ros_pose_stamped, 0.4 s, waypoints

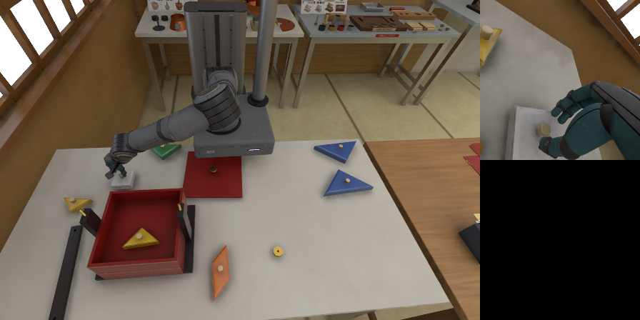R 199 -368 59, 0 0 -100, -62 -78 0, 29, tips 13 19 105, 20 60 105, 5 60 105. Base. Camera 747 -20 754, -63 9 -77, 10 99 4
pose: {position: {x: 0.1992, y: -0.3681, z: 0.0592}, orientation: {x: -0.944, y: 0.331, z: -0.001, w: 0.000}}
gripper: {position: 0.0290}
thumb: {thumb_x: 0.0127, thumb_y: 0.0187, thumb_z: 0.1046}
index: {index_x: 0.0196, index_y: 0.0603, index_z: 0.1052}
middle: {middle_x: 0.0054, middle_y: 0.0603, middle_z: 0.1054}
base: {forward: 0.0000, left: 0.0000, turn_left: 0.000}

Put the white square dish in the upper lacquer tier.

pose: {position: {x: 0.2001, y: -0.3682, z: 0.0406}, orientation: {x: -0.945, y: 0.328, z: 0.003, w: 0.000}}
gripper: {position: 0.0156}
thumb: {thumb_x: 0.0131, thumb_y: 0.0257, thumb_z: 0.1045}
index: {index_x: 0.0196, index_y: 0.0539, index_z: 0.1052}
middle: {middle_x: 0.0054, middle_y: 0.0523, middle_z: 0.1054}
base: {forward: 0.0002, left: 0.0001, turn_left: 0.000}
